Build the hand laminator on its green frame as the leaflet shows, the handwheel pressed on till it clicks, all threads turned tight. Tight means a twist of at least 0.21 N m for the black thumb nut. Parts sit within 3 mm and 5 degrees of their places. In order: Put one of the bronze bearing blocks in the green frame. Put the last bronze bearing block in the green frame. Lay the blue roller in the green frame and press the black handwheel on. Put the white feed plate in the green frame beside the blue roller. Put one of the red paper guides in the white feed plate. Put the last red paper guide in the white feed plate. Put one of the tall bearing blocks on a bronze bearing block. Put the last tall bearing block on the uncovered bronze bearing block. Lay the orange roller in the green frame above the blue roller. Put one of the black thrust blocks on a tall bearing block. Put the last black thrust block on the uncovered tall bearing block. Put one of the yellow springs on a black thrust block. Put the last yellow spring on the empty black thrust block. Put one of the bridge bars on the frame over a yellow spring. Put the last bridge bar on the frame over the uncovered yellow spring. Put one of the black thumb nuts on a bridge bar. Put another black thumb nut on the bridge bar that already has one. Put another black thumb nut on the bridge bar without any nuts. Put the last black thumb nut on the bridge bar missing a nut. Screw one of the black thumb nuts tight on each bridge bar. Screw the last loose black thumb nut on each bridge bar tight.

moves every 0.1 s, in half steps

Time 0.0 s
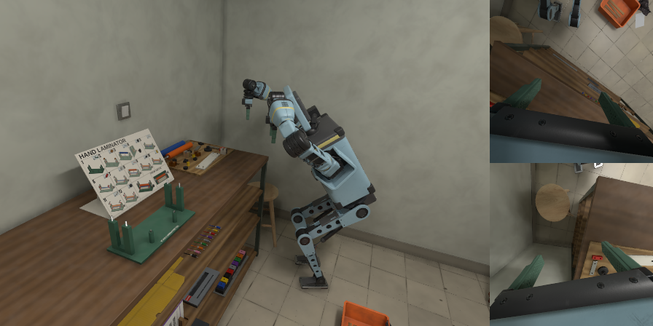C524 R510620721500600500500500400110e568601756 L542619606500600500499500400110e562601541

hold
R500496500 L500496500
R502486501e505484498 L502486501e502486501
R503472499e508470498 L502472501e506472501
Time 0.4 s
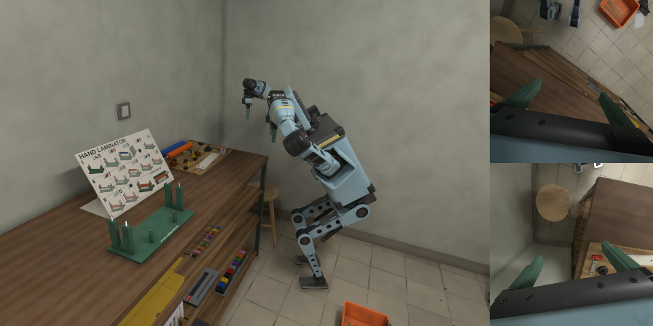C524 R510618721500600500500500400110e568600755 L543617606500600500499500400110e563600541

R503458499e506460497 L503462499e508462502
R500452500e504456493 L503454499e508456502
R500444500e504450488 L500444500e508450506
R500450500e505454491 L500450500499500502500e509454505
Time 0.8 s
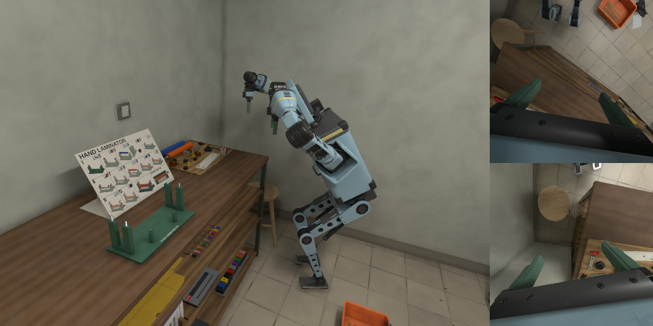C524 R510606721500600500500500400110e569590754 L543606606500600500499500400110e564590542

R500458500499500502500e505458496 L500458500e508458502
R500460500e505460496 L500460500e508460502
R500460500e503462495 L500460500e506462501
R500460500e501460494 L500460500e506462501
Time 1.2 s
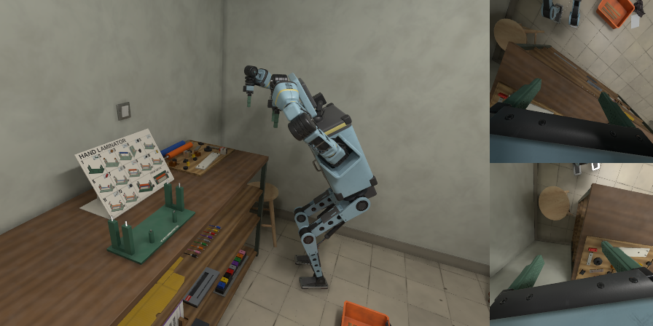C524 R510598721499600500500500400110e570581752 L543597606499600500499500400110e566581542

R500460500e503458495 L500458500e506458501
R500460500e503458495 L500458500e506458501
R500458500e504458493 L500458500e506458501
R500460500e503458495 L500460500e506460501
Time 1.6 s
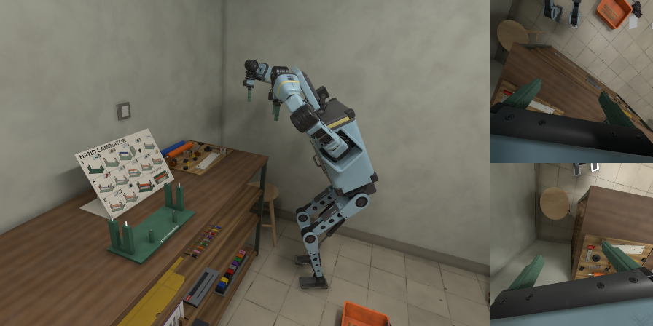C524 R510590721499600500500500400110e571572751 L543589606499600500499500400110e567572543

R500460500e503458495 L500460500e506458501
R498458499e501458494 L498460499e506458501
R498462499e501458494 L497462501e506460501
R497474501e503462499 L497472501e505464498
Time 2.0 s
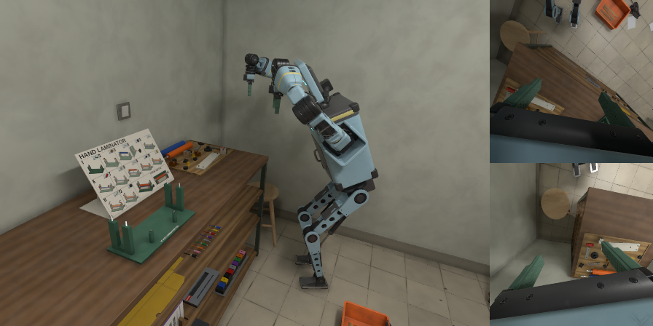C524 R510580721499600500500500400110e571563750 L543579606499600500499500400110e569563543

R497488501501500498500e500476500 L497486501501500498500e502478496
R497498501
L498502499
hold
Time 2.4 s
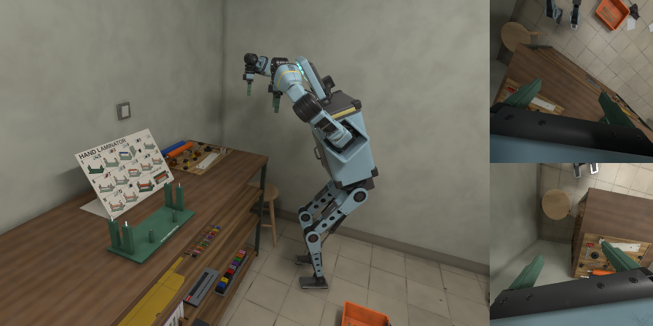C524 R509580721500600500500500400110e571560750 L542579606500600500499500400110e569560543

hold
hold
R509506491 L496504486499510497460e504502493
R522514480500502500500 L489514469499524493460e509504482
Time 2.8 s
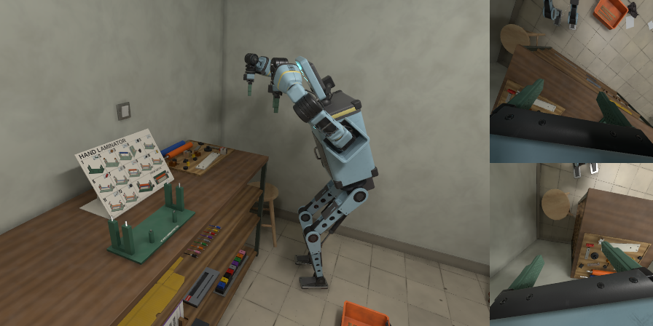C524 R511581720500600500500500400110e572560750 L542579604502600499494499400095e569560542

R537524468500504500500 L482524448499538488460e519506469
R548532460500506500500 L477530431499550486460e522504467
R560548459500508500500 L473536422495560484469e524498472
R568558466498508499500 L471542419492564485500e524492481
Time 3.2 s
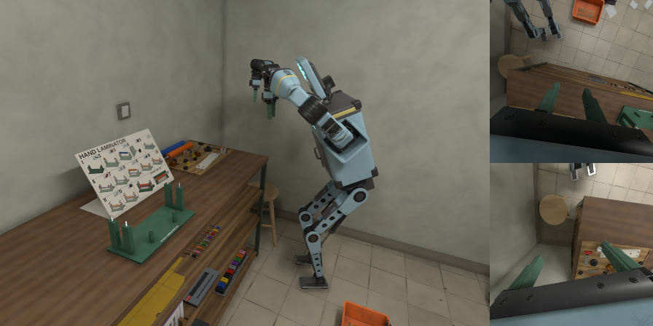C524 R522590711500600501495501400110e575562757 L536587590512599494456500410042e573561536

R570568483498508499500 L467544421491564484500e518494487
R568572500498508499500 L463544424490564485500e508498493
R561574517500508500500 L460546427486566488500e499502497
R556576532500508500500 L457550432485566490500e492512498
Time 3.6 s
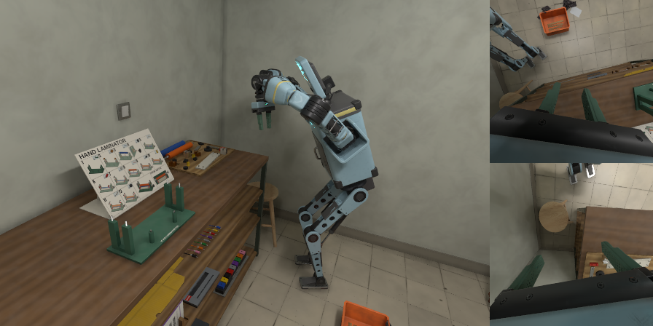C524 R536606712499600501489501401110e582569768 L528597573516596479420500440042e575561534

R548574546498508499500 L453554439482566491500e485520499
R543572555498508499500 L447558447481566492500e480526499
R535562557 L440564459482566495500e478526502
R527552551500504500500 L434570470481566497500
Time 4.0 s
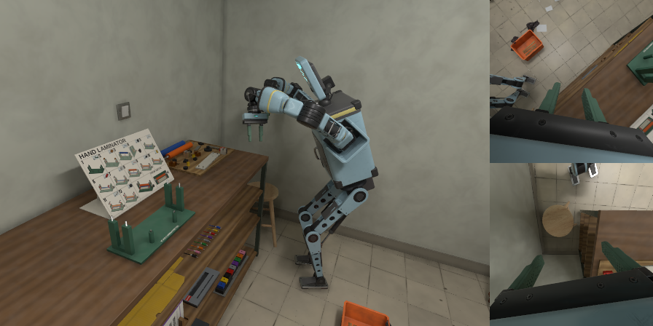C524 R545620723499600500485500401110e593580779 L516610563506592461401500484042e572566534

R518536539500504500500 L429574480480566499500
R509522525 L422574493481566501500
R504512514 L416580501482566504500e472528515
L412582508481566506500
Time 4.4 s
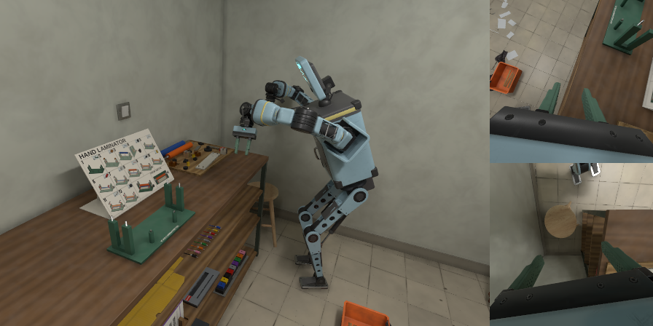C524 R547625728499600500483500401110e598585783 L499627561484585450405501532042e566573536

L411582519482566509500
L408586524485566512500
L406586527486566513500
L409584531488564514500e478542511
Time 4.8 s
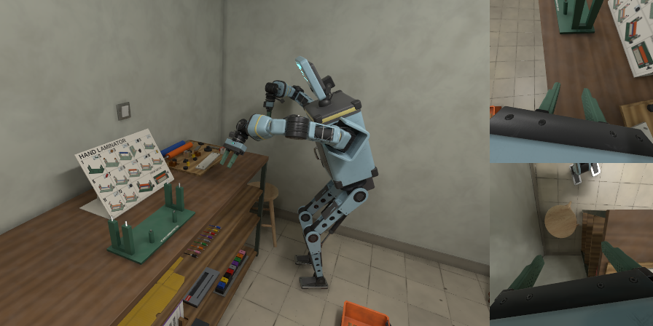C524 R547625728500600500483500401110e598585783 L479645566455577456431501572042e560582539

L419574534491556513500
L431560532493546512500
L451546524497534510500
L468528517499524506500
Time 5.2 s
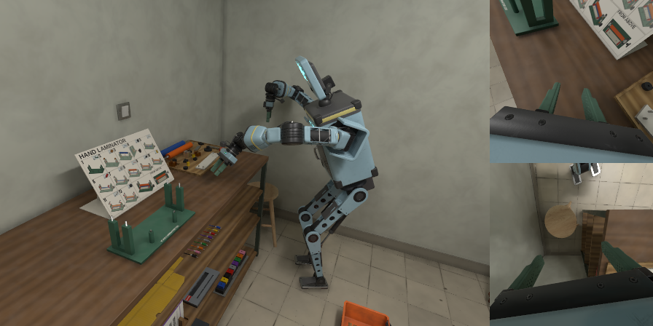C524 R547625728500600500483500401110e598585783 L466657571438572468456501590042e556590541

L484512509500512504500
hold
hold
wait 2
B501502498
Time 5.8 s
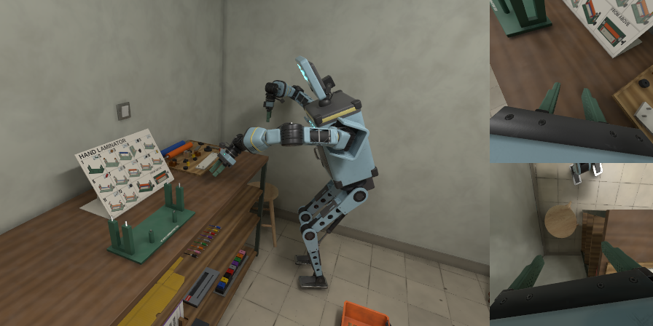C524 R547625728500600500483500401110e598585783 L465658572436571471459501591042e556591541

B502505494
B503509490
B504513486
B506517482
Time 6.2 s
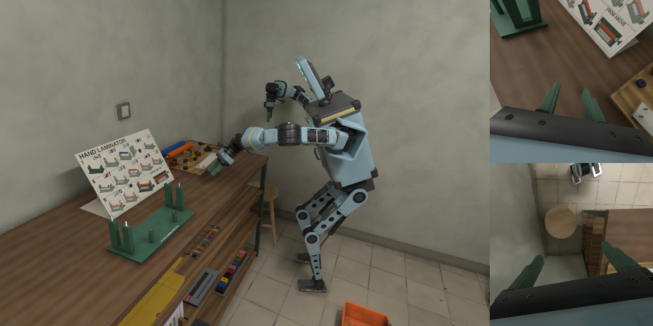C524 R548625727499600500480500402110e601585781 L462658574435571472461500592042e552591540

B507520478
L498502499 B508523475
B510526471
B511528468
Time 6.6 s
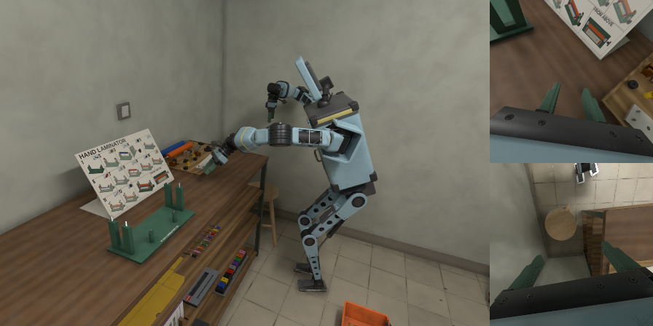C524 R551625724499600500473500404110e608585774 L454658578433571477468500595042e541591538

B512530466
B512533464
B513535461
B514536460
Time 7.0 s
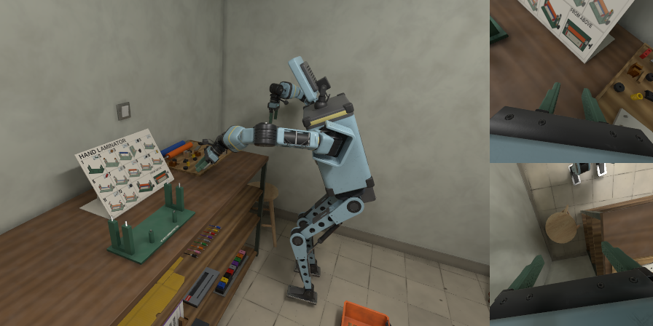C524 R554625720499600500463500407110e616585763 L442658585431571485479500598042e524591536

B514537459
B515538458
B515538457
B515538457
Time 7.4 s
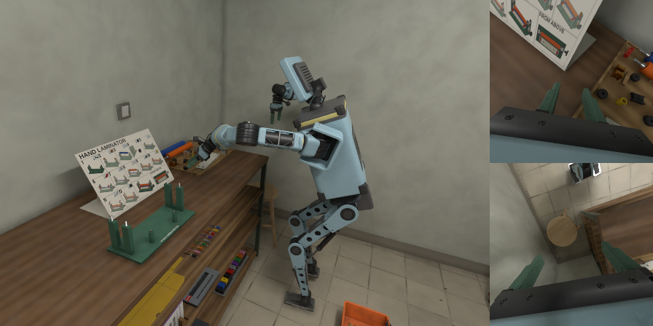C524 R558625714499600500451500413110e625585749 L429658595430571494491500600042e504591535

B514538457
B514537458
B514536460
B513535462
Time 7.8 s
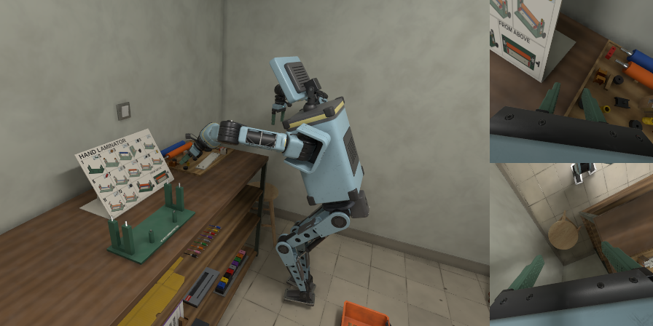C524 R561624709499600500441500419110e632585735 L418658606429571503504500600042e485591538

B512533464
B512531466
B511528468
B510525471
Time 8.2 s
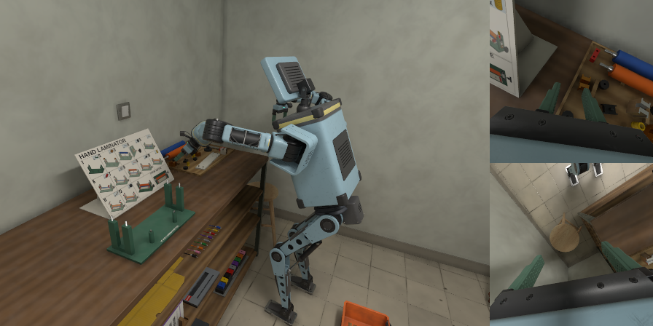C524 R562625703499600500433500426110e636585722 L410658616430571510514500599042e469591541

B508523475
B507520478
B506516482
B504513486
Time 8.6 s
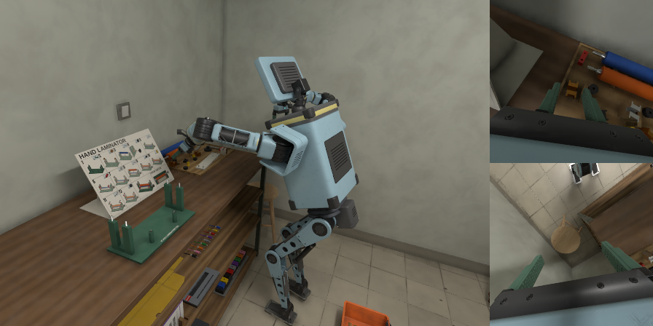C524 R563624700499600500428500431110e638585714 L405658623431571515521500598042e460591545

B503509490
B502505494
hold
hold
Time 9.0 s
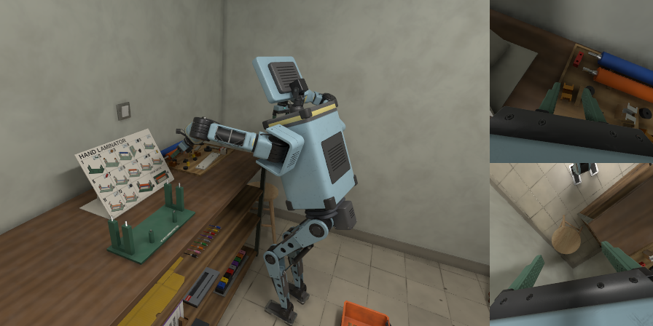C524 R563625699500600500426500432110e638585711 L404658626431571516523500597042e457591546

hold
hold
hold
L497516496500502500494
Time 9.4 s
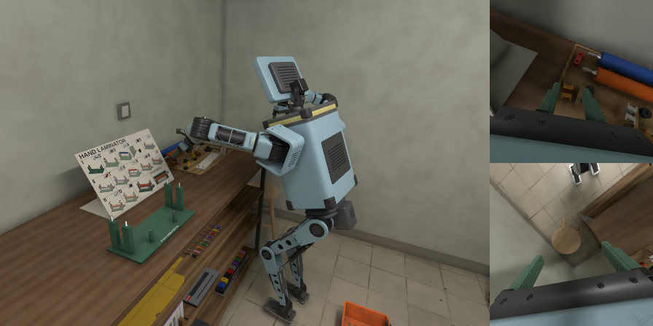C524 R564625699500600500426500432110e638585711 L404658626431571516523500597042e457591546

L497534494
L497548494
L498548499502502501500
L500540500
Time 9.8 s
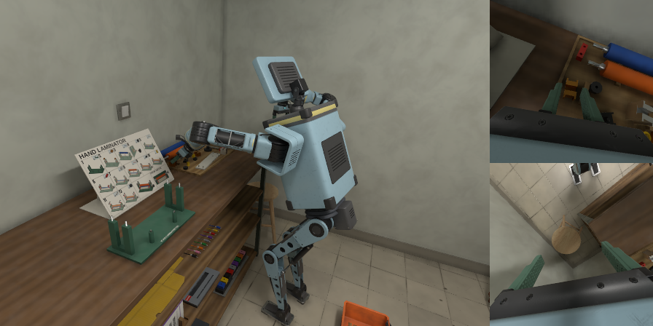C524 R564625699500600500426500432110e638585711 L403668625431570518525500597036e456596546

L500528500500500500500
L500514500
hold
hold
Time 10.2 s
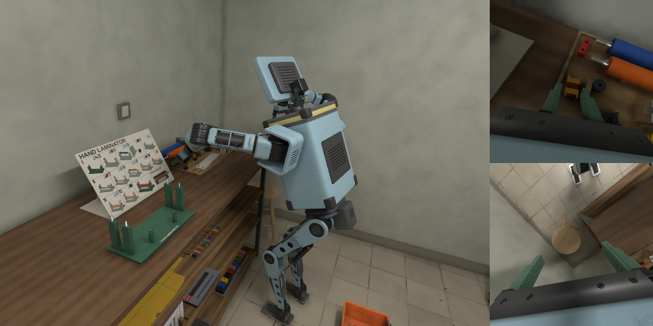C524 R564625699499600500426500432110e638585711 L403671625431571517524500597036e456598547

L500500500500500500464
hold
hold
hold
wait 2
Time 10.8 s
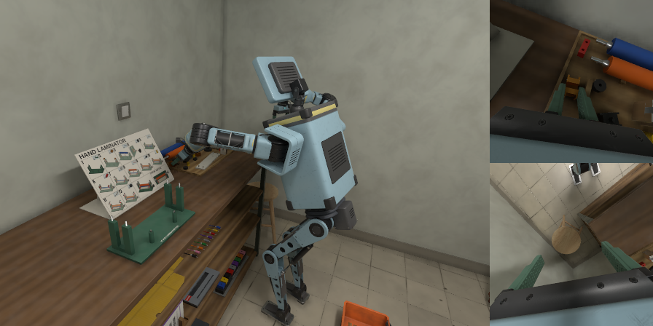C524 R564625699499600500426500432110e638585711 L403671625431571517524500597024e456598547

L500482500
L501462498
L506440480e502458467
L514432456500502500500
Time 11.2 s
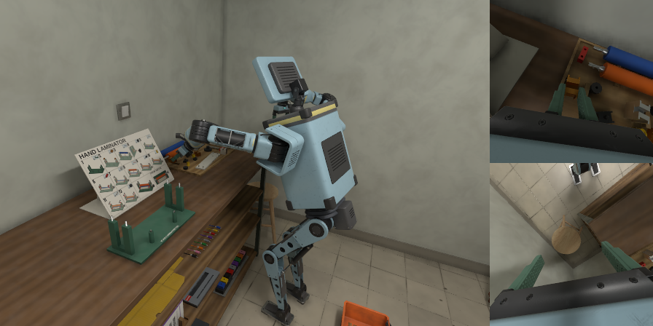C524 R564625699500600500426500432110e638585711 L404662622431570518525500597024e456594544

L522434424500504500500
L530446396500504500500
L533456382500504500500e518494360
L535458378500504500500e528510357
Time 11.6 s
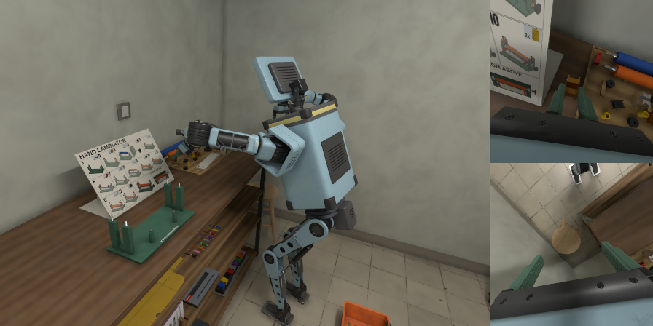C524 R564625699499600500426500432110e638585711 L410650600432571520528500596024e458588519

L535460378500504500500
L535460378500506500500
L536466376e568550359
L534466376500504500500
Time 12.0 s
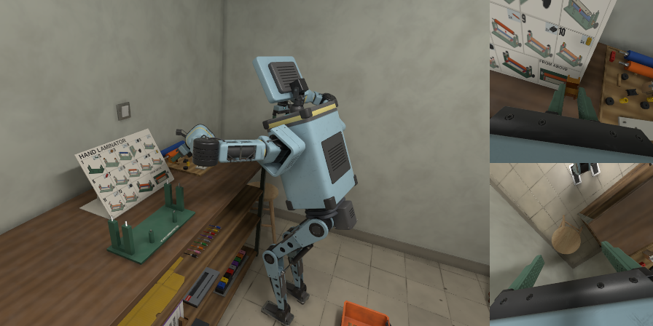C524 R564625699500600500426500432110e638585711 L417642573433570522531500595024e469594489

L535468374498504499500
L535466374500506500500
L535470374500506500500
L535474374500504500500
